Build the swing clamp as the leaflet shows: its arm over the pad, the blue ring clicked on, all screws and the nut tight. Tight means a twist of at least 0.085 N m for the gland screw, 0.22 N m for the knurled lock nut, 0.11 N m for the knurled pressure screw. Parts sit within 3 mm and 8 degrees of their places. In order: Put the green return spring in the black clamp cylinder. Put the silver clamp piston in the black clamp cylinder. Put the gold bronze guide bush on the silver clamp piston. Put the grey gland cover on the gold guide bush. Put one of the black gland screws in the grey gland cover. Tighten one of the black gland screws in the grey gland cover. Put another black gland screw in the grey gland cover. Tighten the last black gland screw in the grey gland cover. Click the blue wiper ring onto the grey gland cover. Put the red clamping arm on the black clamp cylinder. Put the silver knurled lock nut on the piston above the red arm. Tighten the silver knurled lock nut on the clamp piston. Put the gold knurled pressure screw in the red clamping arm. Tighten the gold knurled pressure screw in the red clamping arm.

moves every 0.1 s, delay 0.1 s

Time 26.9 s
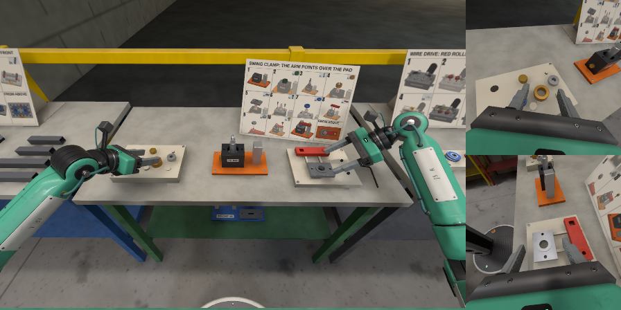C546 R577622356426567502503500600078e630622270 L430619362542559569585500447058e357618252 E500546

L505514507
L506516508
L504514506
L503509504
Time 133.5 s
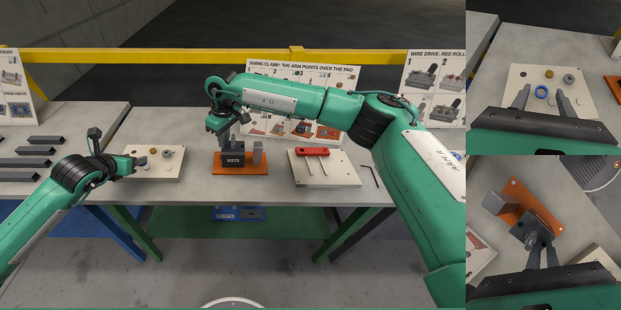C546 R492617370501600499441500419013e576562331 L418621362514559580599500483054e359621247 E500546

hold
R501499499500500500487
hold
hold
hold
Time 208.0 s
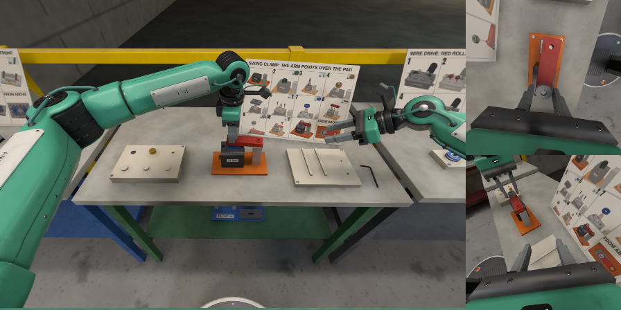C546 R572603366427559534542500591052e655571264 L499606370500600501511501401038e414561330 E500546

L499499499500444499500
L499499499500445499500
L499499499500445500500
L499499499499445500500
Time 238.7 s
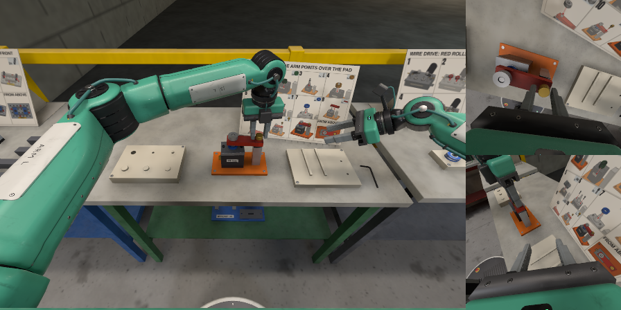C546 R572603366427559534543500590052e655570264 L520605369500600501598499521030e434558332 E500546

L499499499500444500500
L499499499499443500500
L499499499499443500500
L499500499500444500500
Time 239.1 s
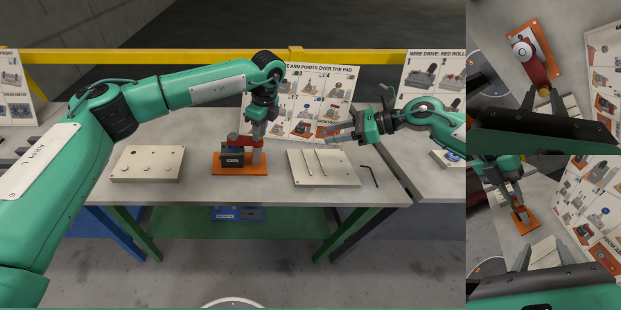C546 R572603366427559534543500590052e655570264 L520605369501600501542499591030e434558332 E500546

L499499498500456500500
L499499498500478499500
L499499499500494500500
hold
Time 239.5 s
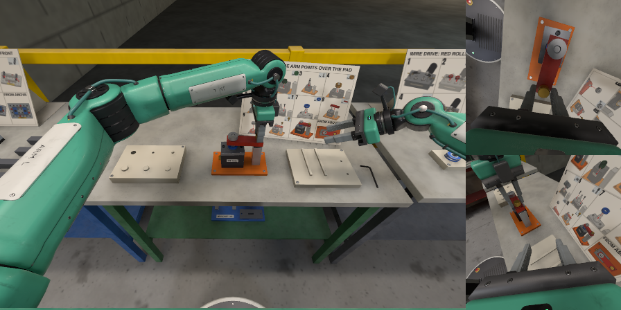C546 R572603366427559534543500590052e655570264 L520605369501600501494499600030e434558332 E500546

hold
L499499498500501499470
hold
L499499499500500500500
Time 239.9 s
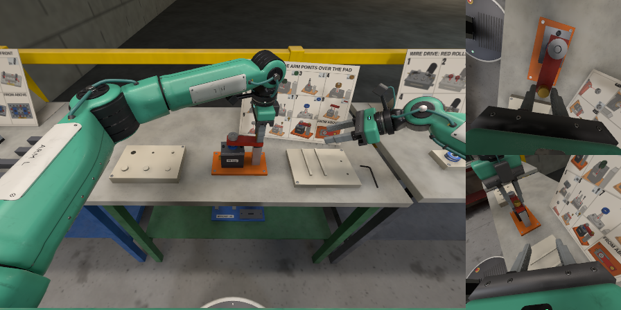C546 R572603366427559534543500590052e655570264 L520605369501600501494499600023e433558332 E500546

hold
L499499499500512500500
L499499499501534500500
L499499499501551500500
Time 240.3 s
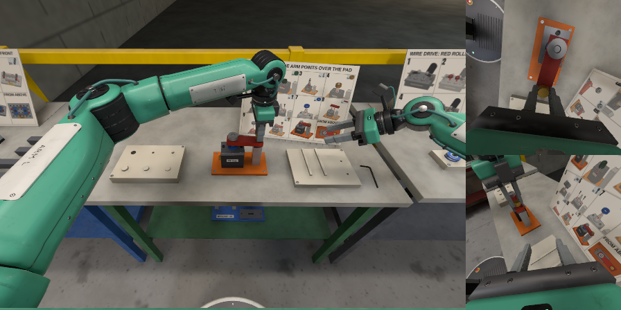C546 R572603366427559534543500590052e655570264 L520605369501600500506499600022e434558332 E500546

L499499499501556500500
L499499499501557500500
L499499499501556500500
L499499499501556500500
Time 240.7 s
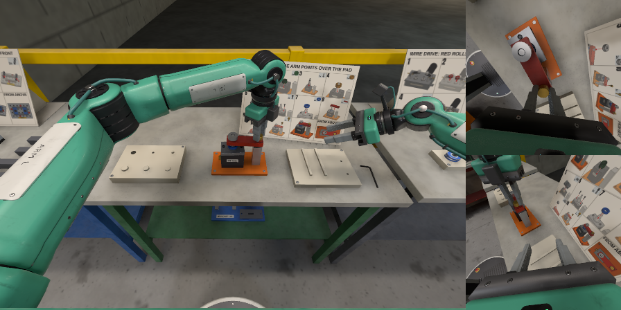C546 R572603366427559534543500590052e655570264 L520605369500600500576500565022e434558332 E500546

L499499499501556499500
L499499499501557499500
L499500499501557499500
L499500499501557499500
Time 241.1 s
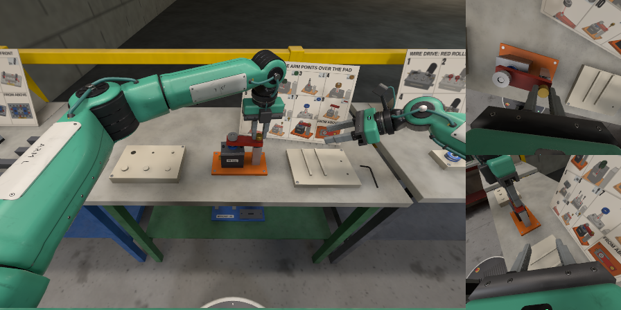C546 R572603366427559534543500590052e655570264 L520605369500600500600500499022e434557332 E500546

L499500499500556499500
L499500499500556499500
L499500499500557500500
L499500499500556500500
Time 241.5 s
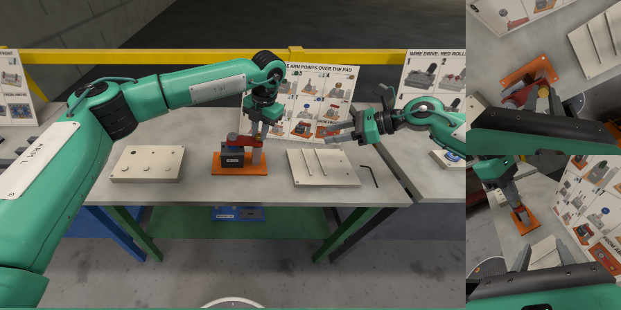C546 R572603367427559534543500590052e655570264 L520605369500600501559501419022e434557332 E500546

L498500500500556500500
L498499500500556500500
L498499500501557500500
L498500499501557500500
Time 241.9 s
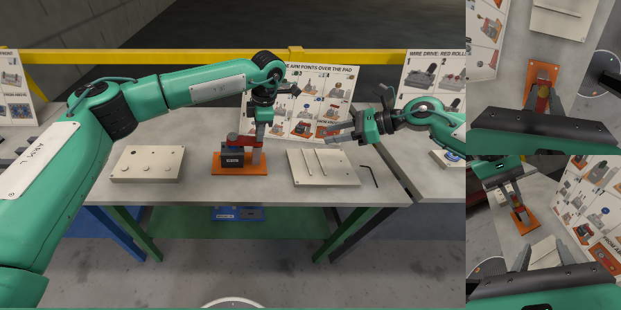C546 R572603367427559534543500590052e655570264 L520605369501600500481500402022e434557332 E500546

L499500499501556500500
L499500499501556500500
L499500499501557500500
L499500500501556499500
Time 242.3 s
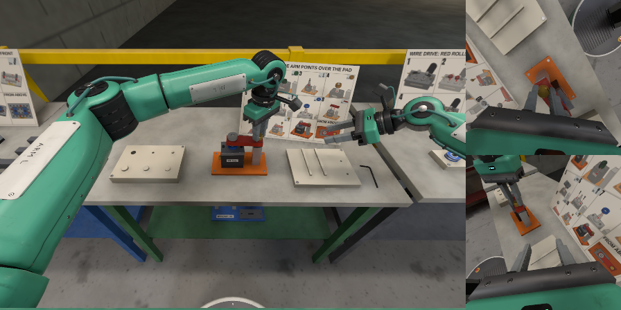C546 R572603367427559535543500590052e655570264 L520605369500600500421500439022e434557333 E500546

L499500500501557499500
L499500499501557499500
L499500499500556499500
L499500499500556499500
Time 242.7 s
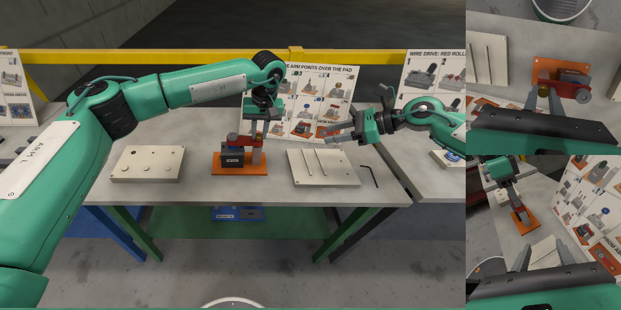C546 R572603367427559534543500590052e655570264 L520605369500600501404500526022e434557332 E500546

L499500499500557500500
L499500499500545500500
L499499499500523500500
L499499499500506499500
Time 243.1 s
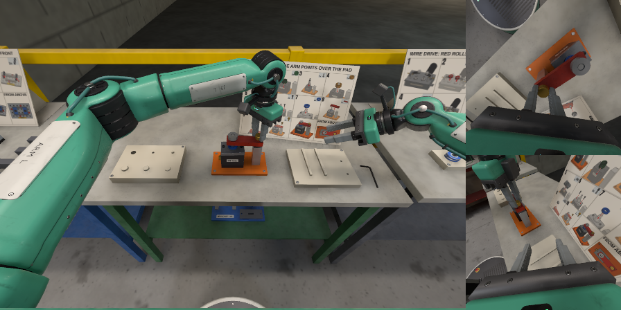C546 R572603367427559534543500590052e655570264 L520605369500600500443500582023e434557332 E500546

hold
hold
hold
L499499498501500500515
L499499498501500500508
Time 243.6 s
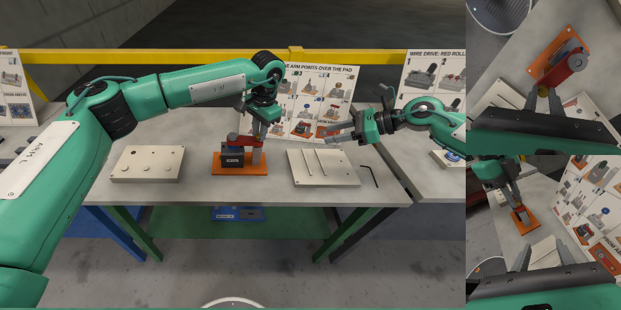C546 R572603367427559534543500590052e655570264 L520605369501600500445500583023e434557332 E500546

L499499499
hold
L499499499500488499500
L499499499500466499500
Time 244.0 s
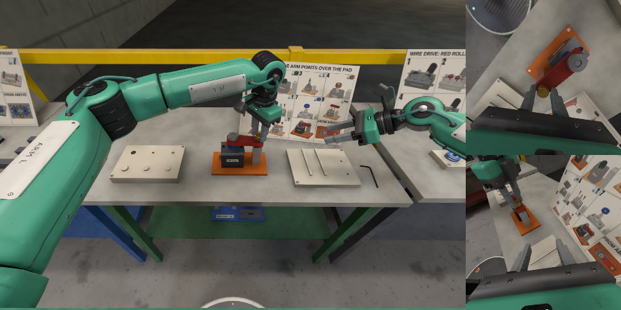C546 R572603366427559534543500590052e655570264 L520605369500600501445499583031e434556332 E500546

L499499499499449500500
L499499499499443500500
L499499499500443500500
L499499499500443500500
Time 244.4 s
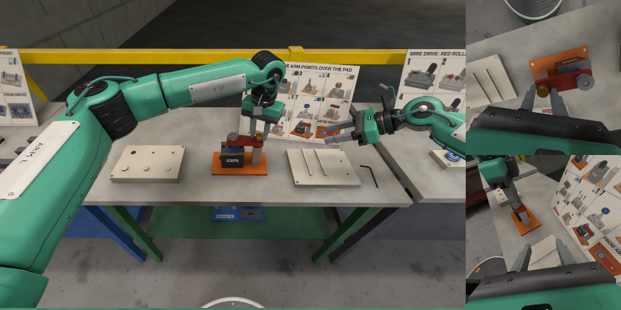C546 R572603366427559534543500590052e655570264 L520605369500600500406500535031e434557332 E500546

L499499499500443499500
L499499498500443499500
L499499498500443500500e502506500
L499499499500443500500
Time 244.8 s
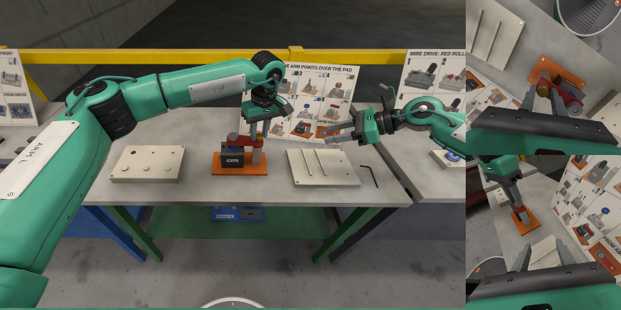C546 R572603366427559534543500590052e655570264 L520605369501600501411501455031e433557332 E500546

L499499499500444499500
L499499499500443499500
L499499499500443500500
L499499499500444500500
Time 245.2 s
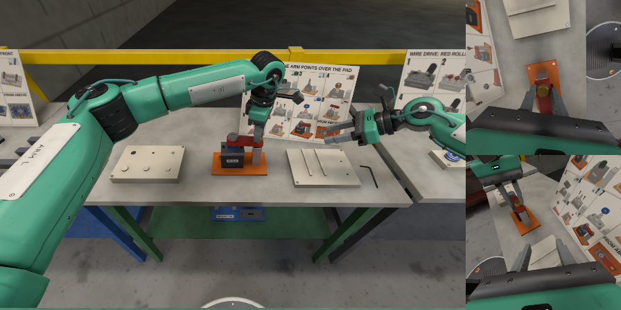C546 R572603366427559534543500590052e655570264 L520605369501600501483501401031e434558332 E500546

L499499499500444499500
L499499499500443499500
L499500499500443500500
L499499499500444500500
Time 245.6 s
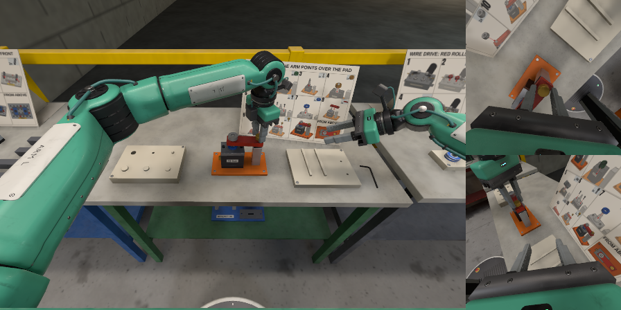C546 R572603366427559534543500590052e655570264 L520605369501600501561500420031e434558332 E500546

L499499499500444500500
L499499499500443499500
L499499498500443499500
L499499499500444500500
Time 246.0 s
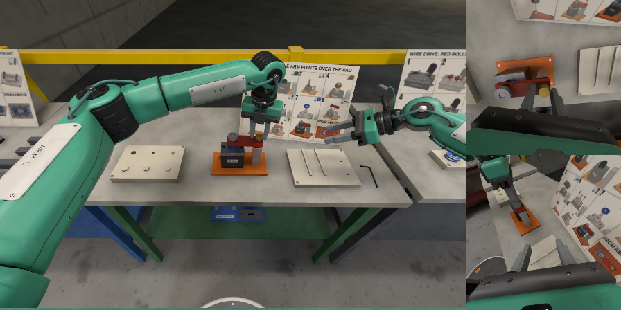C546 R572603366427559534543500590052e655570264 L520605369501600501598500480031e434559332 E500546

L499499499499443500500
L499499499499443500500
L499499499500444500500
L499499499500444500500
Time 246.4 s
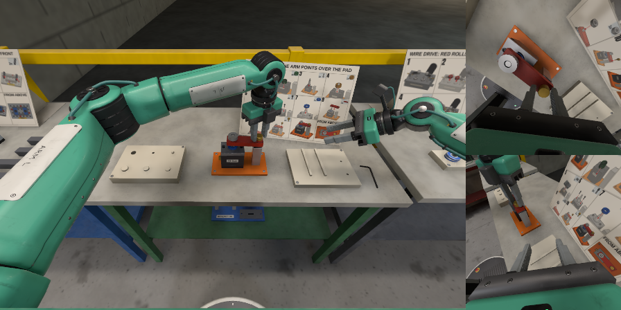C546 R572603366427559534543500590052e655570264 L520606369501600500575499566031e434559332 E500546

L499499498500443500500
L499499499500444499500
L499498499500455499500
L499499499500477500500
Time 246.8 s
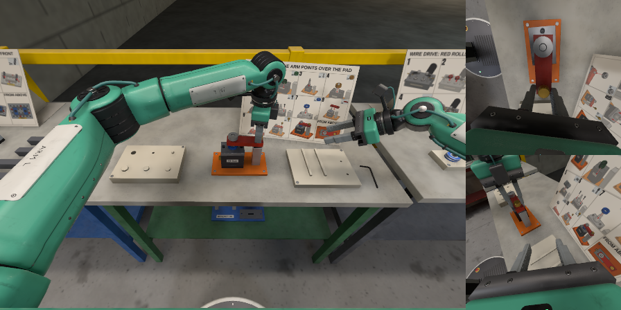C546 R572603366427559534543500590052e655570264 L520606369501600501504499600031e434559332 E500546

L499499499
hold
hold
L499499499500500500470
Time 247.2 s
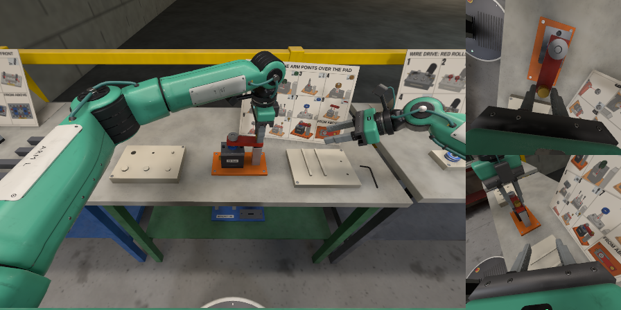C546 R572603366427559534543500590052e655570264 L520606369501600501493499600031e434559332 E500546

hold
hold
hold
L499499498500513500500
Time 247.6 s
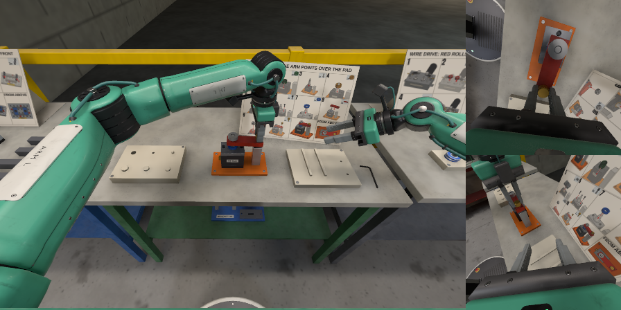C546 R572603366427559534543500590052e655570264 L520605369500600501492499600023e434559332 E500546

L499499498500534500500
L499499499500550500500
L499499499501556500500
L499499499501557500500
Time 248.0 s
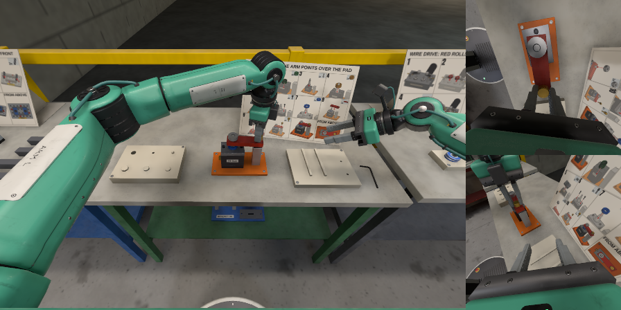C546 R572603366427559534543500590052e655570264 L520605369500600500552500585023e434559332 E500546

L499499499501557500500
L499499499501556499500
L499499499501556499500
L499499499501557499500
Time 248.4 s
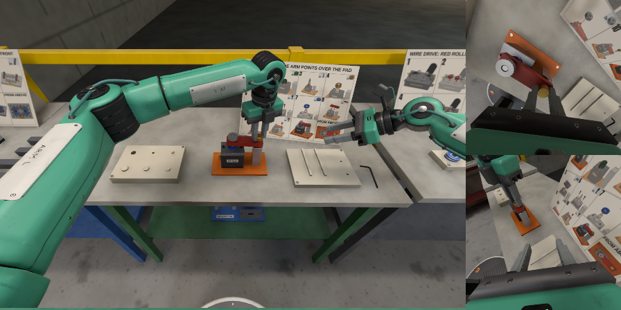C546 R572603366427559534543500590052e655570264 L520605369500600500598500520023e434558332 E500546

L499500499501557499500
L499500499501556499500
L499500499501557499500
L499500499500557500500
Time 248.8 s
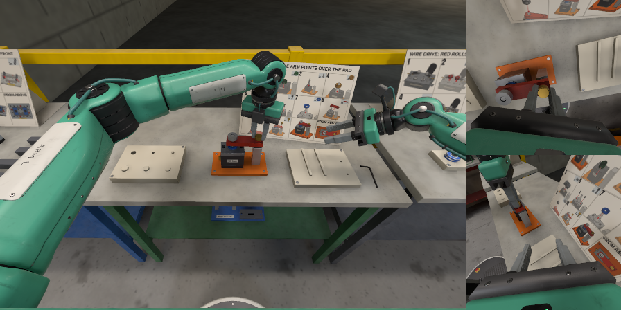C546 R572603367427559535543500590052e655570264 L520605369500600501587500450023e434558332 E500546

L499500499500557500500
L499500499500557500500
L498500499501556499500
L498500500501557499500
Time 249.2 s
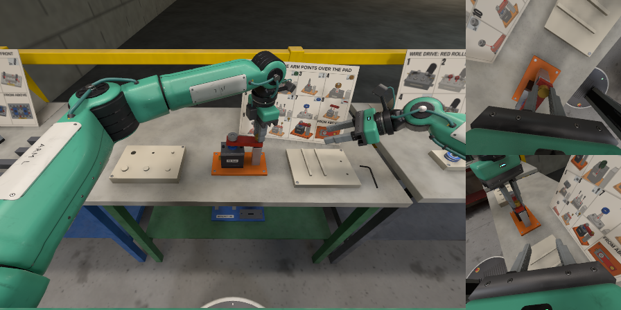C546 R572603367427559534543500590052e655571264 L520605369500600501513500401023e434558332 E500546

L498500500501557500500
L498500500501556500500
L498500500501556500500
L498500500501557500500
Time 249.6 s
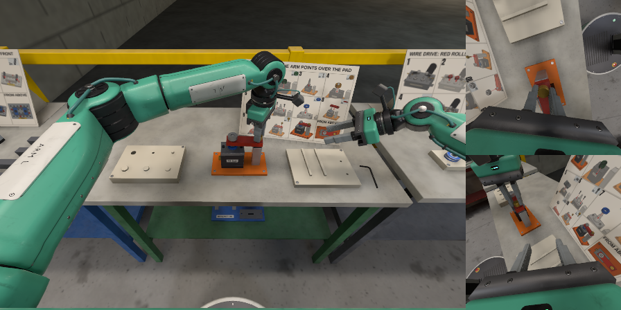C546 R572603367427559534543500590052e655571264 L520606369501600500436500423023e434557333 E500546

L498499500501557500500
L499499500501557500500
L499500500501557500500
L499500499501557499500
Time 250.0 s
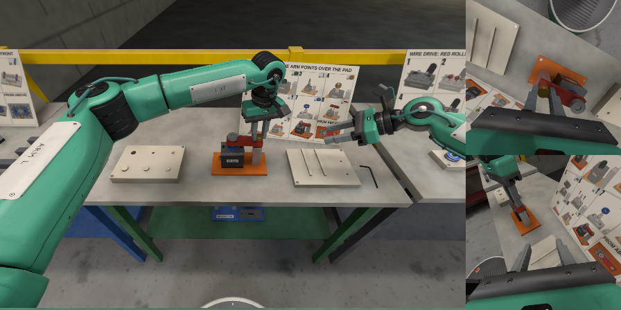C546 R572603367427559534543500590052e655571264 L520606369500600500401500485023e434557332 E500546

L499499499501556499500
L499499499501556499500
L499499499501557499500
L499499499500545500500
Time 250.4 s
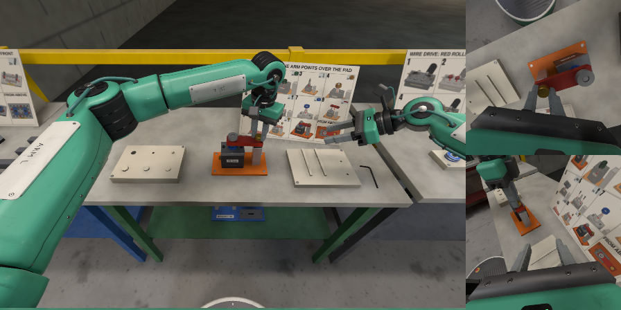C546 R572603367427559534543500590052e655570264 L520606369500600501422500562023e434557332 E500546

L499499499500523500500
hold
hold
hold
hold
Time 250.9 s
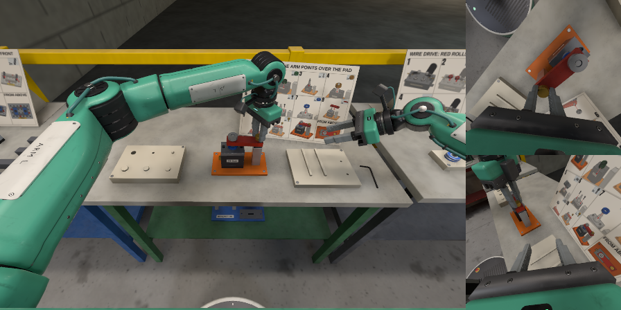C546 R572603366427559534543500590052e655570264 L520606369500600501444500583023e434557332 E500546

L500499499500500499515
L500499499500500499507
hold
hold
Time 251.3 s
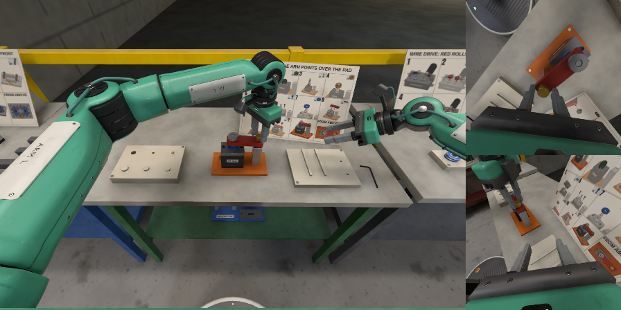C546 R572603366427559534543500590052e655570264 L520606369501600500444500583030e434557332 E500546

L498499499500487500500
L499499499500466500500
L499499499500450500500
L499499498500444500500
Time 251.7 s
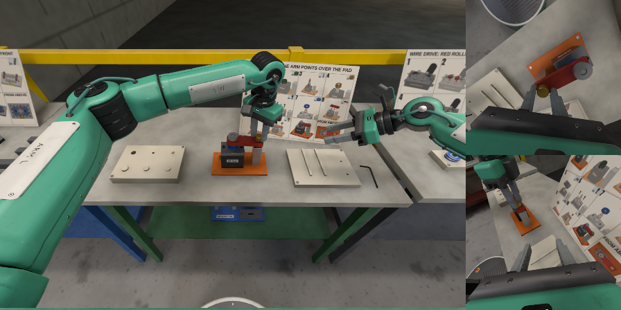C546 R572603366427559534543500590052e655570264 L520606369501600501421500561030e434557332 E500546

L499499498500443500500
L499499499500444500500
L499499499500443500500
L499499499500443499500
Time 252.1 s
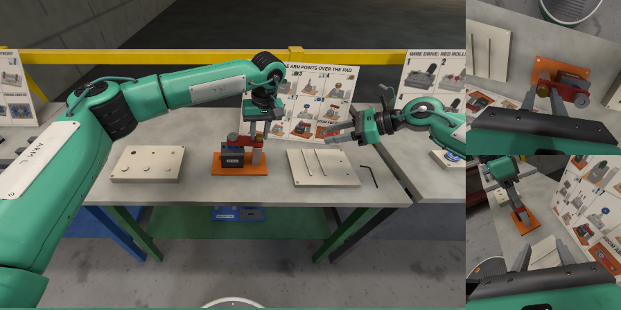C546 R572603366427559534543500590052e655570264 L520606369500600501403500474030e434557332 E500546

L499499499500443499500
L499499499500443499500e501506500
L499499499500444500500
L499499499500443500500
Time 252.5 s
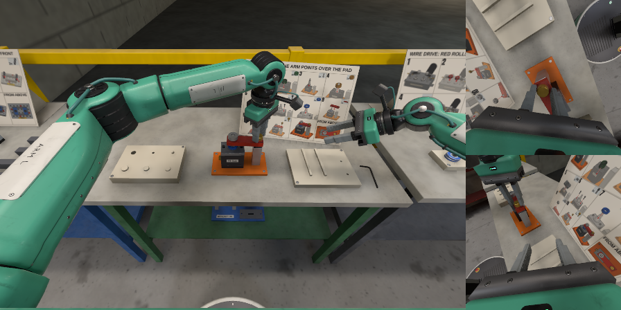C546 R572603366427559534543500590052e655570264 L520606369501600501454501411030e434558332 E500546

L499499499500443499500
L499499499500444499500
L499499499500444500500
L499499499500444500500
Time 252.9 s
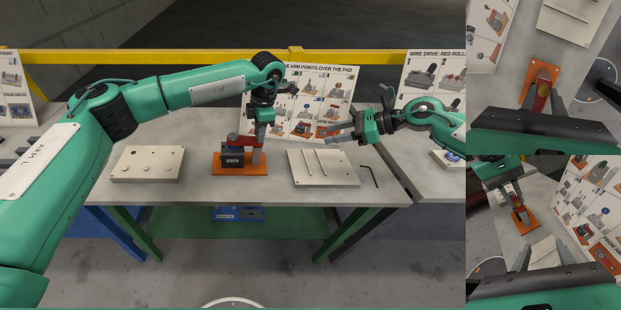C546 R572603366427559534543500590052e655570264 L520605369501600501524501403030e434558332 E500546

L499499498500444499500
L499499498500443499500
L499499499500443500500
L499499499499444500500
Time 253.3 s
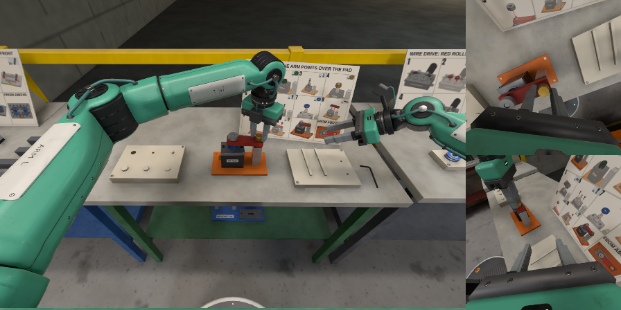C546 R572603366427559534543500590052e655570264 L520605369501600501587500451030e433558332 E500546

L499499499500444499500
L499499499500444499500
L499499499500444500500
L499499499499443500500
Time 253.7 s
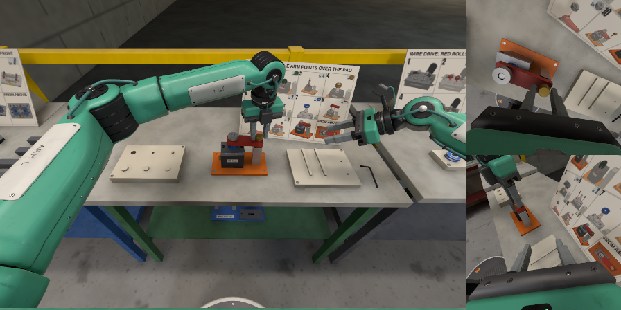C546 R572603366427559534543500590052e655570264 L520605369501600501591499540030e434558332 E500546

L499499499500444500500
L499499499500444500500
L499499499500443500500
L499499499500443499500
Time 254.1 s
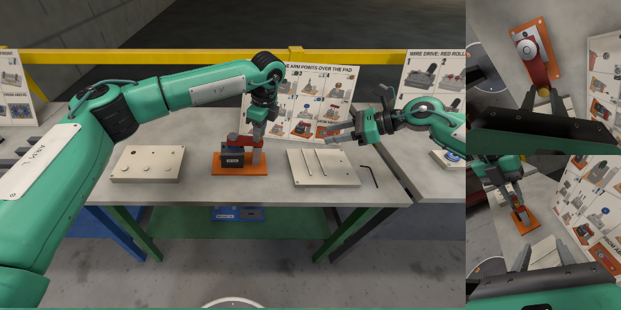C546 R572603366427559534543500590052e655570264 L520605369500600501542499591030e434558332 E500546

L499499498500457499500
L499499498500478500500
L499499499
hold
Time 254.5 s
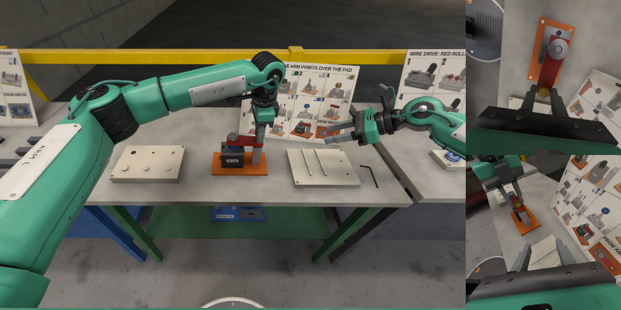C546 R572603366427559534543500590052e655570264 L520605369500600501493499600030e434559332 E500546

L499499499500500500500
hold
hold
L499499499500500500470
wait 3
